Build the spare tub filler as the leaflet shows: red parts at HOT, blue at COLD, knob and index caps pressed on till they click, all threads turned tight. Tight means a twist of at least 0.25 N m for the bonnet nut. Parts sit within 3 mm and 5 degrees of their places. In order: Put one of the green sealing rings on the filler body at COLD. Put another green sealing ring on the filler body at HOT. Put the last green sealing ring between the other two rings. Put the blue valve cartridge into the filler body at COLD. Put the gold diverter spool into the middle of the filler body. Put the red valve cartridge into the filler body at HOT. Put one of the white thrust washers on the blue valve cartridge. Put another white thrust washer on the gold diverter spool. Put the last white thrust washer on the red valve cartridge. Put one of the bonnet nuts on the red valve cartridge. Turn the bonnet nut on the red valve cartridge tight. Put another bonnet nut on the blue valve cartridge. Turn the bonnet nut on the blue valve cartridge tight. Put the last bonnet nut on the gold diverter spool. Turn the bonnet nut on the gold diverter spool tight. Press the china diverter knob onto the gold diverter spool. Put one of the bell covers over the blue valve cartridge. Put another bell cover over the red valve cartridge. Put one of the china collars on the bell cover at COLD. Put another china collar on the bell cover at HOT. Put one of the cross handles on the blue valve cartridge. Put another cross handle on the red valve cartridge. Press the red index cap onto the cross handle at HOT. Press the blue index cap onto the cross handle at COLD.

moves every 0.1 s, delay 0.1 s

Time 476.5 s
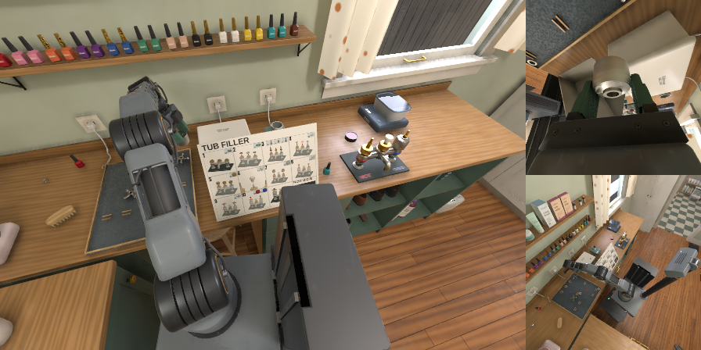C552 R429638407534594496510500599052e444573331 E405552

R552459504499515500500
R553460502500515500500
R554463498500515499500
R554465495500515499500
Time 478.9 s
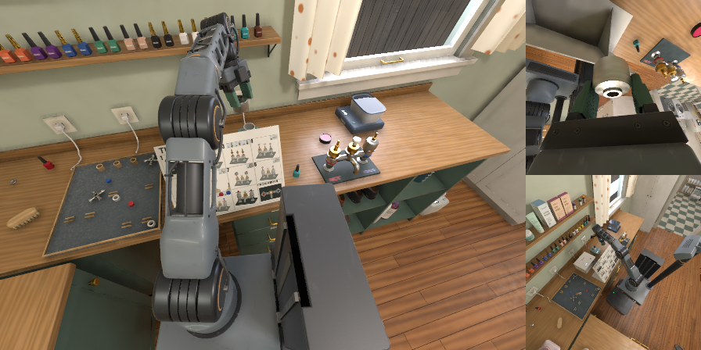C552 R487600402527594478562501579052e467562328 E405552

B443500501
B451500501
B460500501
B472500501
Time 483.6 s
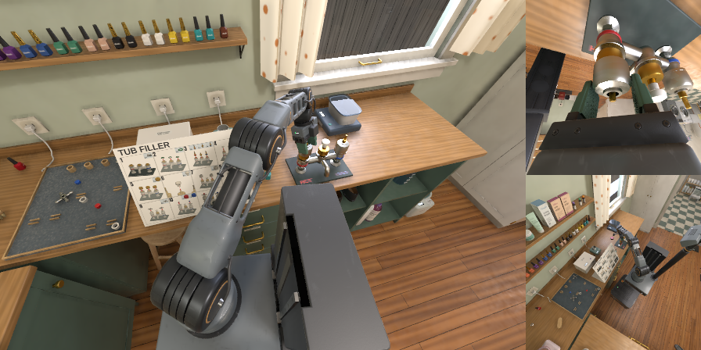C552 R548649397526594478562501579052e499580333 E405552

R500503501500486500500
R500501500500492500500
hold
hold
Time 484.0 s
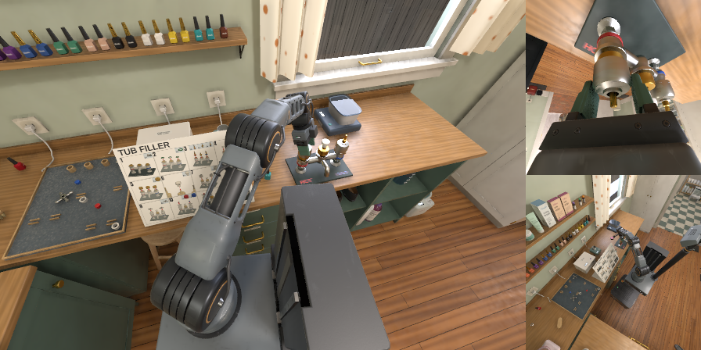C552 R548650397530594484544501590052e498576332 E405552

R500505500
R500510500
R500512500
R500510500500500500512
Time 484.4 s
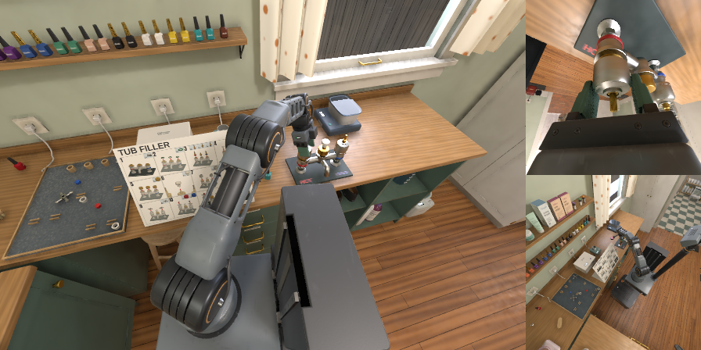C552 R548652397530594484544501590052e499577333 E405552

R500505500
hold
hold
hold
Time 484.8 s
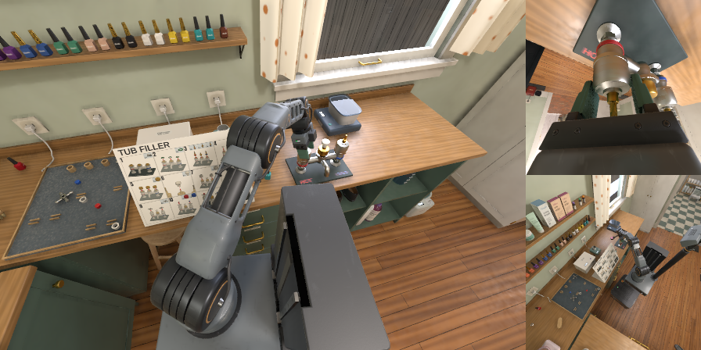C552 R548655397530594484544501590053e499578333 E405552

hold
hold
hold
R500490500
R500478500
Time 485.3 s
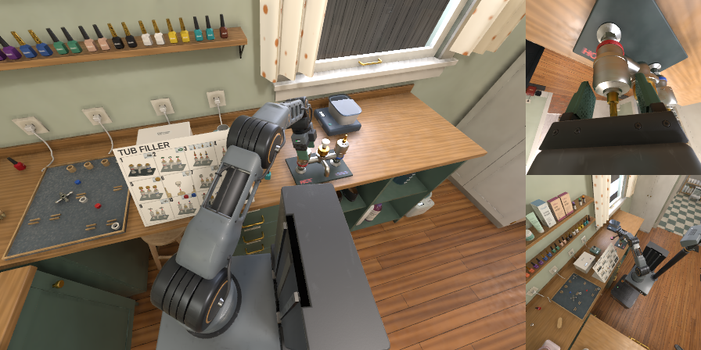C552 R548655397530594484544501590064e499578333 E405552

R500465500
R497459499500499500474
R482460495500496500500
R464466489500492500500
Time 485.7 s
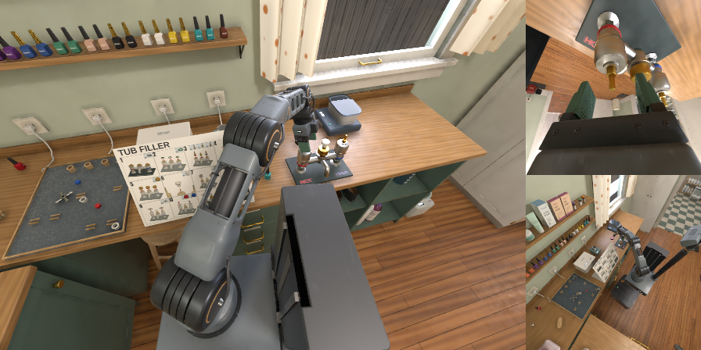C552 R548642397530594485543501590064e498573330 E405552

R451468486500489500500
R446468484499488500500
R444468483499488500500
R443468483500487500500
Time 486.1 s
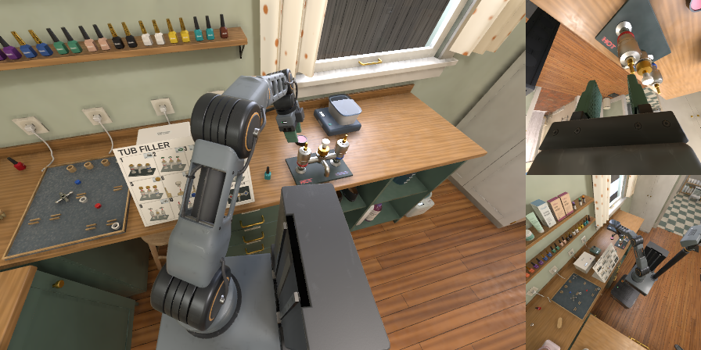C552 R530627392533594489530501595039e487557320 E405552

R443468484500487500500
R443468484499487500500
R442468484499487500500
R441470483499486500500
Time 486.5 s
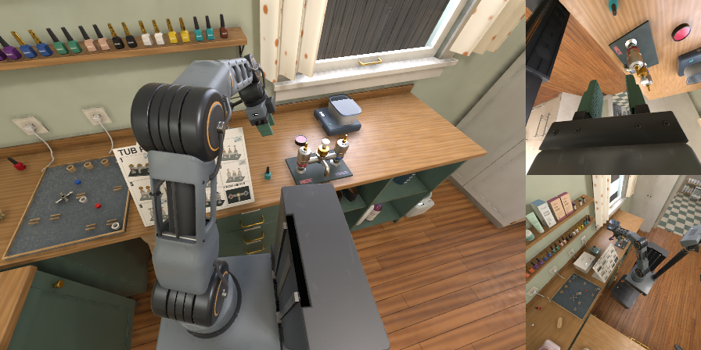C552 R506614385535594496511500599038e475545306 E405552

R440473482500485500500
R439477482500485500500
R437483483499484500500
R436488483499483500500
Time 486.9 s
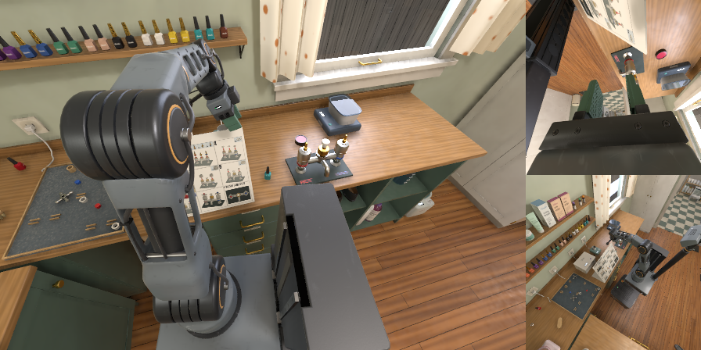C552 R480602378536593504489500599038e468539293 E405552

R435493483500482500500
R435498481500481499500
R434503481500480499500
R434508482500479500500
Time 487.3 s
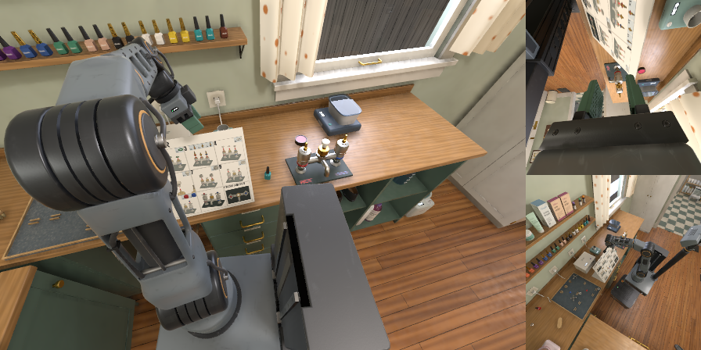C552 R453598370535593513464501593038e464538285 E405552

R434512483500479501500
R434515482500479500500
R434516482500479500500
R434516482500479500500
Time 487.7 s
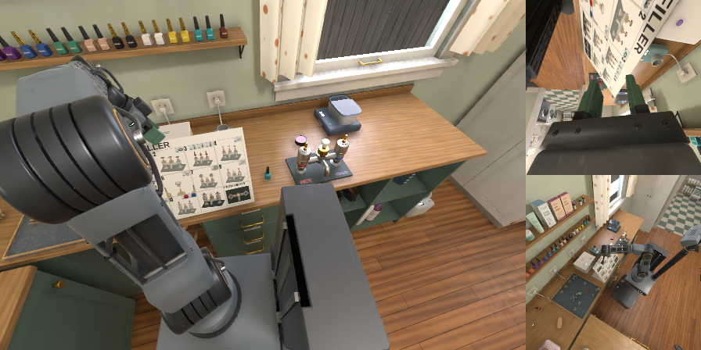C552 R425602363531592523437501578038e459538284 E405552

R435516483500478500500
R435517484500478500500
R434520485500478501500
R434523487501478501500
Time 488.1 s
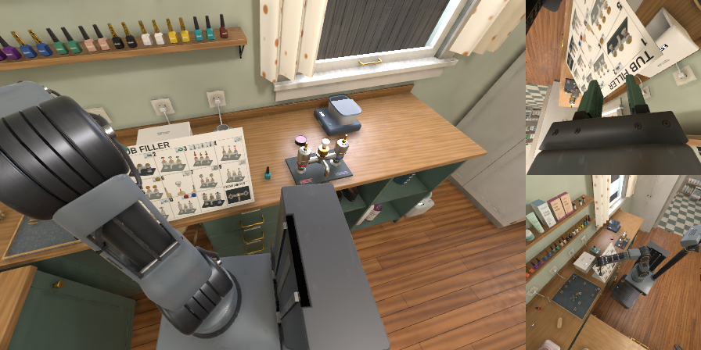C552 R398609356523592532416502555038e449540287 E405552

R436528491501478501500
R437533495501477500500
R440538499500477500500
R443542503500477501500
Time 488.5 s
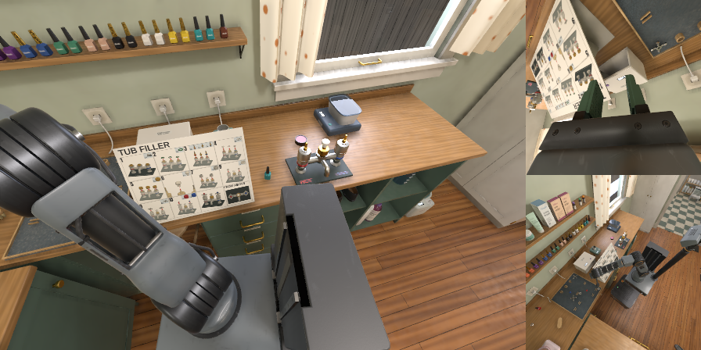C552 R371620352511592538403502525038e434547291 E405552

R447545507501478501500
R449549510501478501500
R452552513501478501500
R455553515501479501500
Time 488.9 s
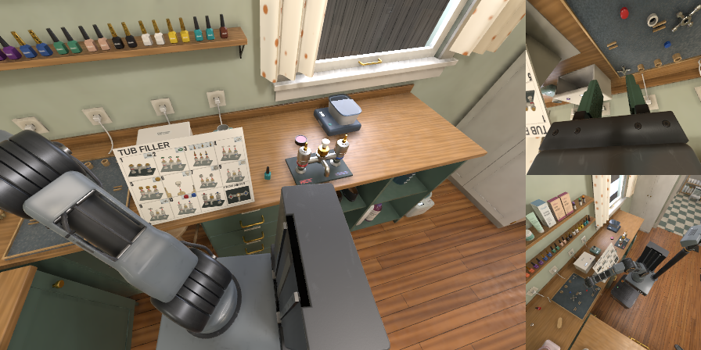C552 R349639354499592540400502493038e419561297 E405552

R458552515501480501500
R460551514501481501500
R467547512501484501500
R475541509500488501500
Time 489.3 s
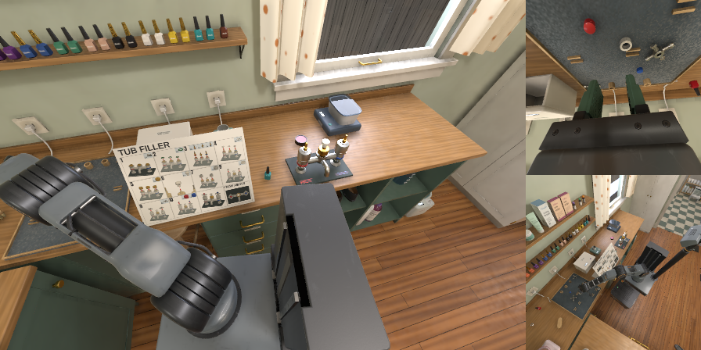C552 R331660360487591539406502465038e406582303 E405552

R484530506500492502500
R492520503
R497510502
R499504501
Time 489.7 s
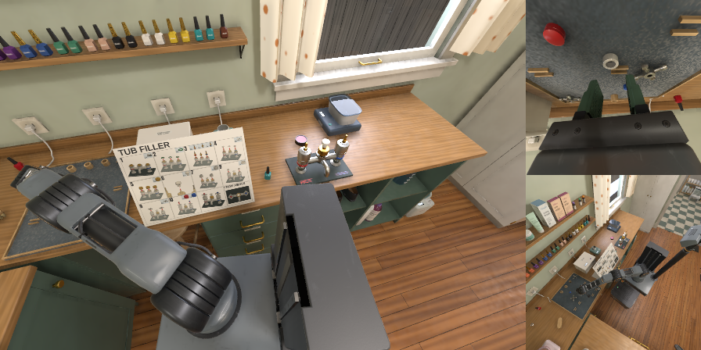C552 R324673363482591537411500454038e402597306 E405552

hold
hold
hold
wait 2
R500508500500499500500
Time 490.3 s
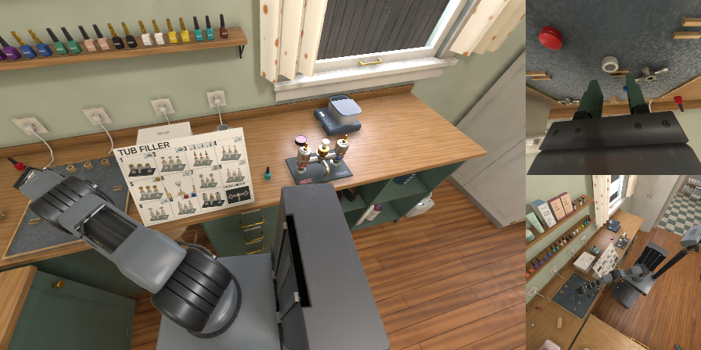C552 R323674363481591537411500454038e402598306 E405552

R500517501
R500519501
R500515500
R500507500
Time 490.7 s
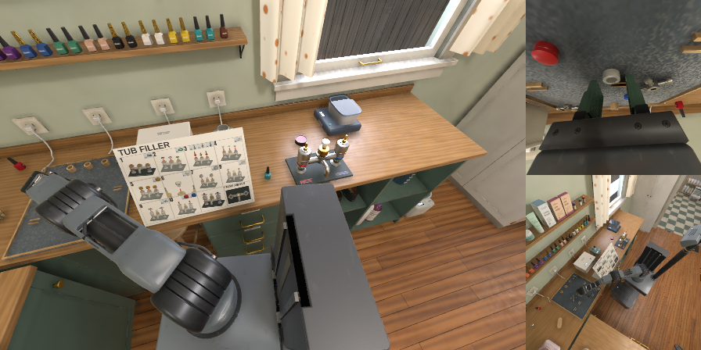C552 R323680363481591536412500453038e402602307 E405552

hold
hold
R500500500500500500462
hold
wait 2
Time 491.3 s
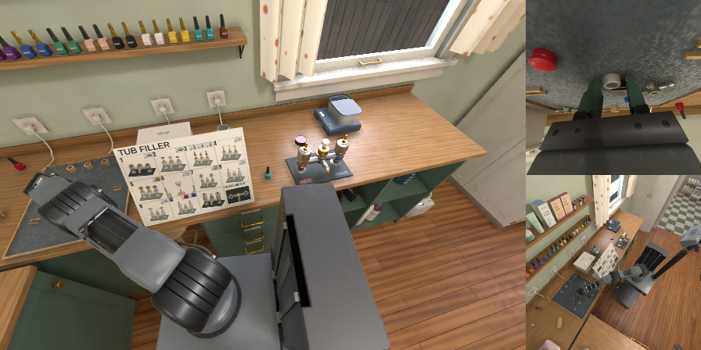C552 R323682363481591537412500453038e401603307 E405552

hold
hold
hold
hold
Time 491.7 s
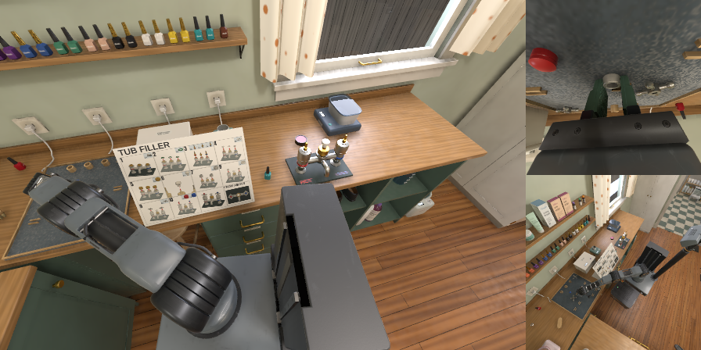C552 R323682363481591537412500453024e401603307 E405552

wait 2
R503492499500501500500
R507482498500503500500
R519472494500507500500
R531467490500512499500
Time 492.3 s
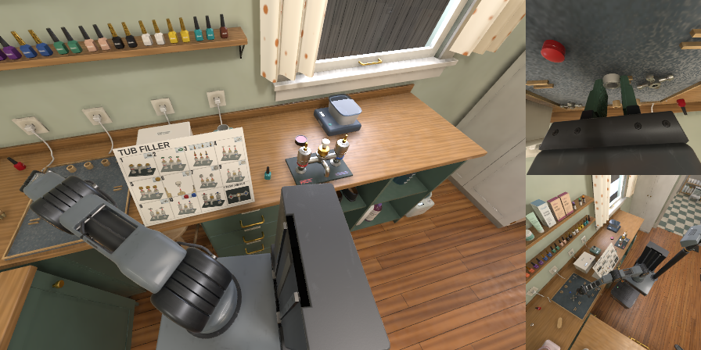C552 R326677363482591537410500456023e402599306 E405552

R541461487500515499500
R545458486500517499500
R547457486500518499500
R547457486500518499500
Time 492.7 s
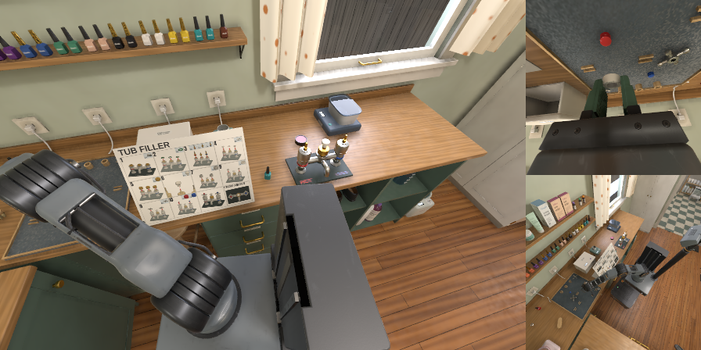C552 R343660357490591541403500477024e410575302 E405552

R547458485500518499500
R547457485499518499500
R548457486499518499500
R548458487500518499500
